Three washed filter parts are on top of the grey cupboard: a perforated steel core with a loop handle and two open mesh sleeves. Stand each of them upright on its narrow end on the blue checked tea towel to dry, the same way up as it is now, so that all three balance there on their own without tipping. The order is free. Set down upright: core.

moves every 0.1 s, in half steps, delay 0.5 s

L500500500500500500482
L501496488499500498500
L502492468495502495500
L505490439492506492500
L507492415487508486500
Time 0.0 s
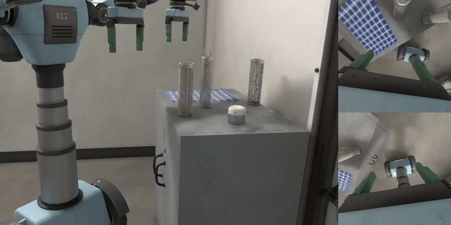C517 R466521496500600500441500419110e407478450 L508517591501600500441501419110e471464656

L509500399484508481500
L510512395482510481500
L510526397480512481500
L509536399479512478500
L509544409482510481500
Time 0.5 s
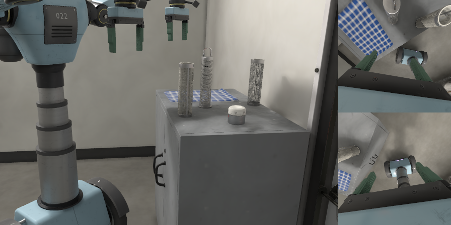C517 R466521496500600500441500419110e407478450 L509515578507600494438500422092e473456649

L508548421486508484500
L505540441488506489500
L503526464491504494500
L503514482
hold
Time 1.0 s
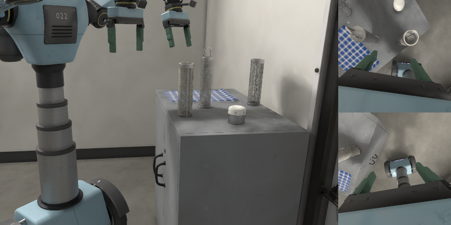C517 R466521496501600500441500419110e407478450 L511523551524595477430500428092e480449632

hold
hold
L500502498
L503514486
L511528474
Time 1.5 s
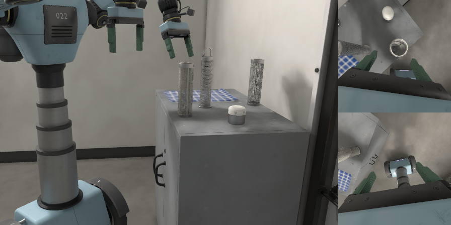C517 R466521496501600500441500419110e407478450 L512530541528592471428500430092e483448624

L519546468
L521558466500500498485
L519554476
L512540485
L506520493
hold
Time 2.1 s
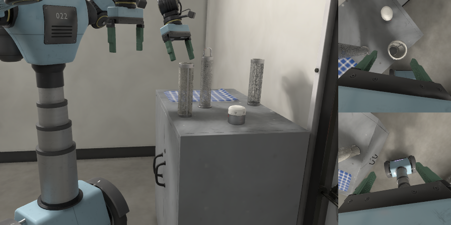C517 R466521496501600500441500419110e407478450 L514534538528592471428500430092e486450617

hold
L500500500500500500475
L502500500
hold
hold
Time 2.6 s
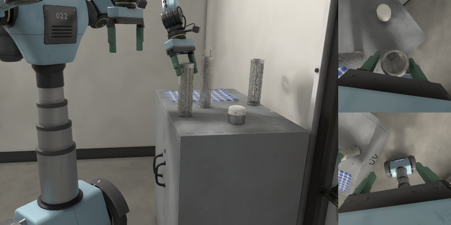C517 R466521496501600500441500419110e407478450 L517545533528591471428500430077e489453610

hold
L500500500500500500493
L500500500500500500504
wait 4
L500480500e500506516
L500458500e498508531
L500436500e492494531
L500418500
L500410498
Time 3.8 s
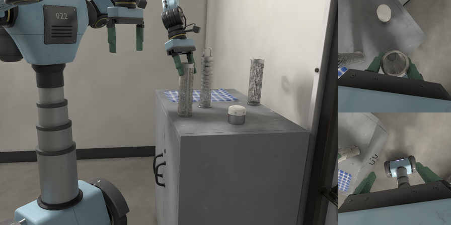C517 R466521496500600500441500419110e407478450 L517545533528591471428500430057e489453610

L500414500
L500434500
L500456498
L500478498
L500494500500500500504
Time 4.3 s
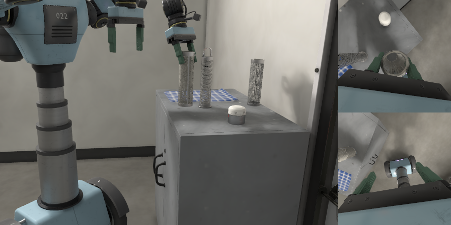C517 R466521496500600500441500419110e407478450 L517529533529591471428500430057e486450617

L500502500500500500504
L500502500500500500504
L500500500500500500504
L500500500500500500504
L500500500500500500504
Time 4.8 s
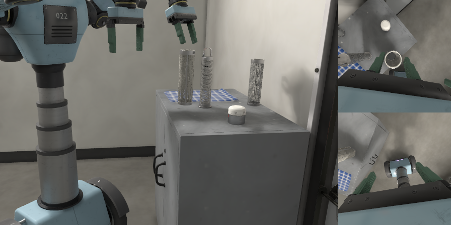C517 R466521496500600500441500419110e407478450 L517516532528591471428500430051e484447619

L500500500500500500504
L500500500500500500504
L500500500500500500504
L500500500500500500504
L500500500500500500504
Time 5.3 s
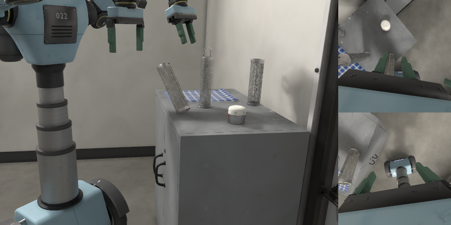C517 R466521496500600500441500419110e407478450 L517516532528591471428500430033e484447619

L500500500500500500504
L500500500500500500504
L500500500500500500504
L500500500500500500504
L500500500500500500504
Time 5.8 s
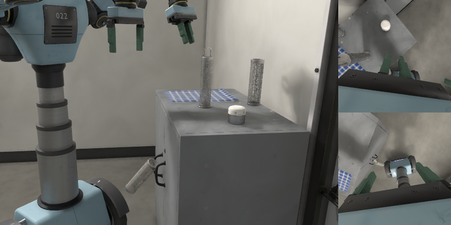C517 R466521496500600500441500419110e407478450 L517516532528591471428500430020e484447619

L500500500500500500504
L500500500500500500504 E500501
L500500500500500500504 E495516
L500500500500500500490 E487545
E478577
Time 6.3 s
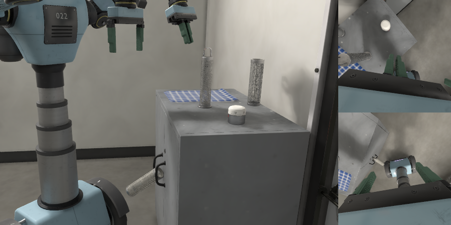C517 R466521496500600500441500419110e407478450 L517516532528591471428500430003e484447619

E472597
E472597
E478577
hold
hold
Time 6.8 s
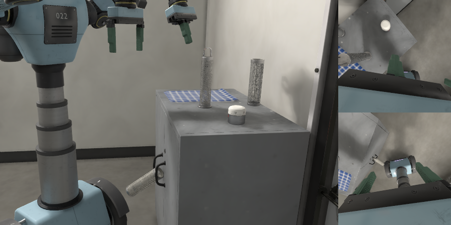C517 R466521496501600500441500419110e407478450 L517516532528591471428500430000e484447619

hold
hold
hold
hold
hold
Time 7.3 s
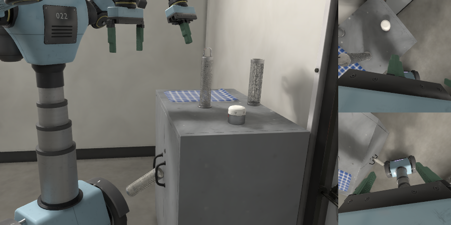C517 R466521496500600500441500419110e407478450 L517516532528591471428500430000e484447619

L483512512503494506540
L463524525507490513540
L451532533510484519540
L444536539512480523540
L444536539514480525540
L444536539514478525540
L446534537514478525531
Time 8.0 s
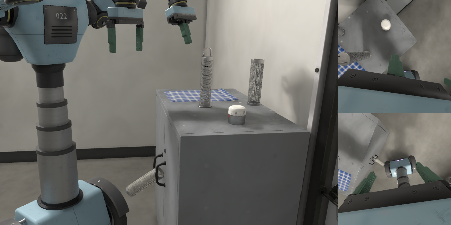C517 R466521496500600500441500419110e407478450 L515518534526593474430499428010e484447620

L446532535515480528500
L448532535515480528500
L448532535514478525500
L446530535514478525500
L444532535514478525500
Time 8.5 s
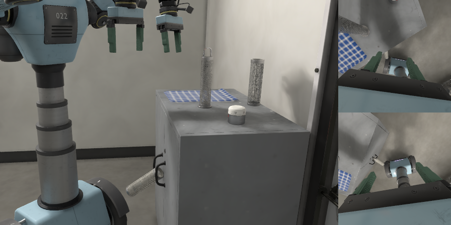C517 R466521496500600500441500419110e407478450 L500527545509599488446495416082e484447621

L440534536514480525500
L440534538514480525500
L449528533510484521500
L461520524507488515500
L481512512
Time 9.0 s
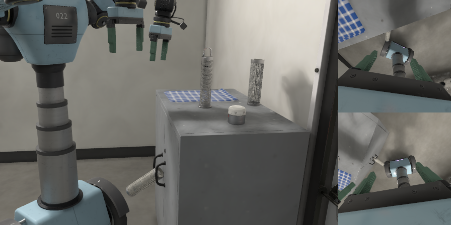C517 R466521496501600500441500419110e407478450 L485536554485599501466496406092e485450622

L494504503
hold
hold
E500498
E505482
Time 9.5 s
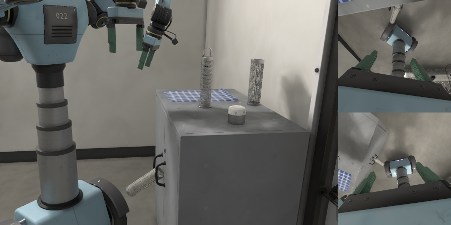C517 R466521496500600500441500419110e407478450 L472543562467594506480499402092e486454624

E514452
E523421
E528403
E528404
E521426
hold
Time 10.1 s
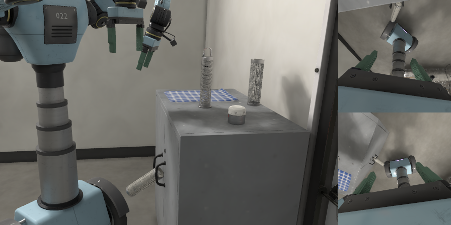C517 R466521496500600500441500419110e407478450 L472544563467594506481500402092e487454624

hold
hold
hold
hold
hold
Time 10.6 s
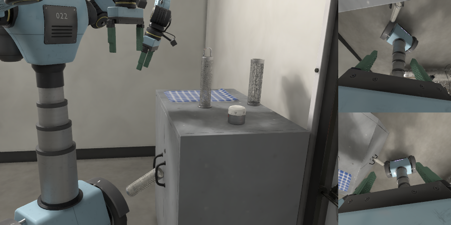C517 R466521496501600500441500419110e407478450 L472544563467594506480500402092e487454624

hold
L505502520500500502500
L510506542497498505500
L512516565492498508500e482554596
L508530581490498508500
L498552580488498505500
L487568569491500504500
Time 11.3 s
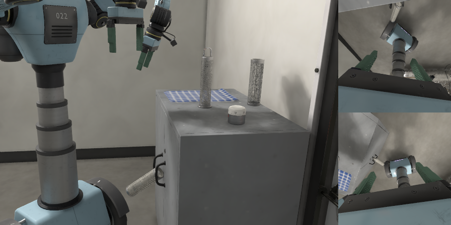C517 R466521496500600500441500419110e407478450 L472544563467594506480500402092e487454624

L475582551492500500500
L468590537493500496500
L465594524495502495500
L464596512496502493500e470590521
L462598505498502491500e466602514
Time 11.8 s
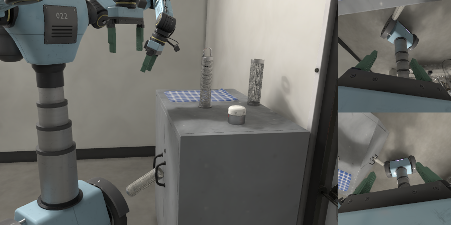C517 R466521496501600500441500419110e407478450 L474550580461592498483491402092e480470649

L466596497499502489500e459608508
L467598492497500487500
L469598490500500485500
L470598486500502484500
L473596483500502484500
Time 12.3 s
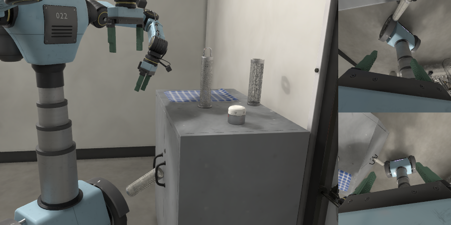C517 R466521496501600500441500419110e407478450 L465578590464593492482485403092e468503663

L478598482501502482500
L481598479501502480500
L485598478502502478500
L490598475502502476500
L496598474503504474500
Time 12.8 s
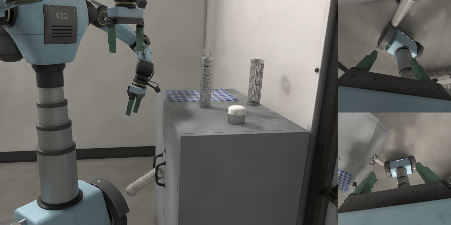C517 R466521496500600500441500419110e407478450 L456605587476597492479486403092e455530660

L503598474503504470500
L511598474504502468500
L519594474504502468500
L529586474504504466500
L536574478504504466500
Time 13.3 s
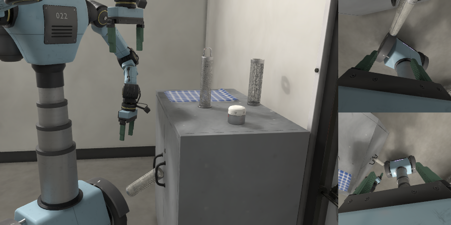C517 R466521496500600500441500419110e407478450 L452633581495600494475493404092e440550650

L533556484505502472500
L530538489503502478500
L524526494502502484500
L519518497501500490500
L511508499501500494500
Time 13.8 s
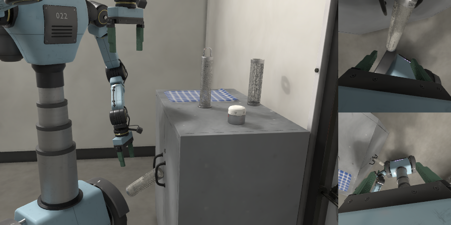C517 R466521496500600500441500419110e407478450 L457659575525597498471505404092e429563633

L502502499
hold
hold
L509516504
L518536509
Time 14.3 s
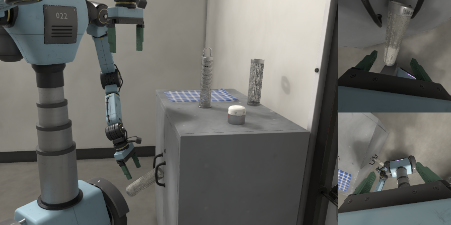C517 R466521496501600500441500419110e407478450 L464668572540592500471513405092e426567624

L525550508499500498500
L527558507
L528558503
L527552501500498500492
L518538501
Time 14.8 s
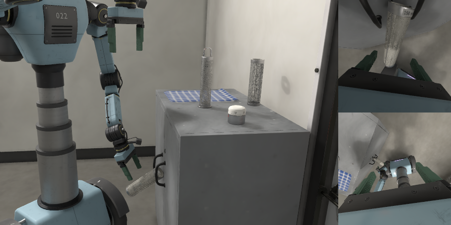C517 R466521496501600500441500419110e407478450 L465671573541591501471513405092e427568621

L510524501500500500492
L506512501
L501504502
hold
L500500500500500500492
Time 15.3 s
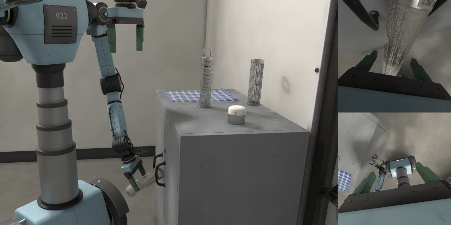C517 R466521496501600500441500419110e407478450 L472685574542591500472513405084e431570603

L500500500
L500500500500500500492
hold
L500500500500500500492
hold
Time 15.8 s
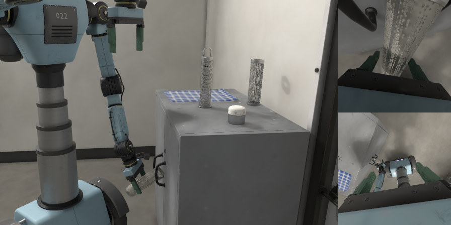C517 R466521496501600500441500419110e407478450 L473688574542591500472513405073e432570599

L500500500500500500492
hold
L500500500500500500492
hold
hold
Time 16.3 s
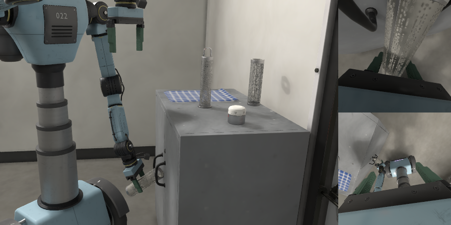C517 R466521496500600500441500419110e407478450 L473688574542591500472513405058e432570599

L492484500
L484468500e489500567
L473458501e487496577
L466452497
L463450499
L465452501
L471462501
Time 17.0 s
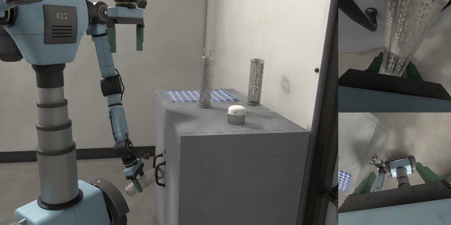C517 R466521496500600500441500419110e407478450 L472685574541591500473513405057e431570607

L478472498
L490486499
hold
L500500500
hold
